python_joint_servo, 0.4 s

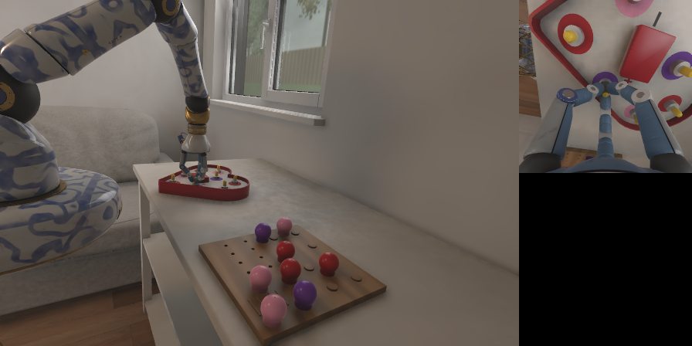R joints -16 47 32 99 -33 44 68, 434 309 61, 0 1 -100, 100 -6 0, 7, tips 0 -11 146, 9 5 147, -11 6 146. Torso joints 535. Camera 287 -603 352, 36 89 -27, 93 -36 8
arm.servo_j([-0.278, 0.815, 0.560, 1.728, -0.579, 0.767, 1.184])
arm.gripper.move(0.007)
arm.move_thumb(0.000, -0.011, 0.146)
arm.move_index(0.009, 0.005, 0.147)
arm.move_middle(-0.011, 0.006, 0.146)
torso.move(0.535)

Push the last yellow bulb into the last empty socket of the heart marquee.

arm.servo_j([-0.290, 0.841, 0.541, 1.727, -0.592, 0.741, 1.191])
arm.gripper.move(0.013)
arm.move_thumb(0.000, 0.011, 0.134)
arm.move_index(-0.017, -0.010, 0.126)
arm.move_middle(0.014, -0.009, 0.127)
